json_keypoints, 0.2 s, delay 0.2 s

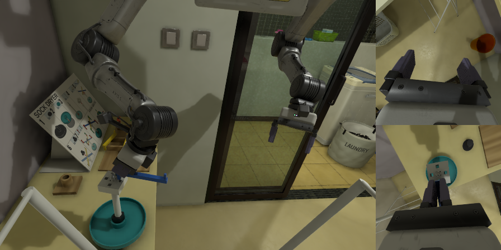R 411 -244 255, 2 -50 -87, -100 -3 0, 10. L 196 198 274, 48 -12 -87, -42 -90 -11, 94. Base. Camera 777 -31 645, -84 -13 -53, -20 98 8
{"right": {"points": [408.6, -183.5, 359.1, 425.6, -243.1, 255.2, 395.4, -244.1, 255.2]}, "left": {"points": [137.6, 211.7, 378.0, 172.0, 146.3, 267.6, 219.4, 249.2, 280.3]}, "base": [0.0, 0.0, 0.000]}

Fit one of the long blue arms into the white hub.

{"right": {"points": [408.2, -183.3, 352.7, 419.8, -244.3, 249.6, 399.6, -244.9, 249.6]}, "base": [0.0, -0.1, 0.000]}
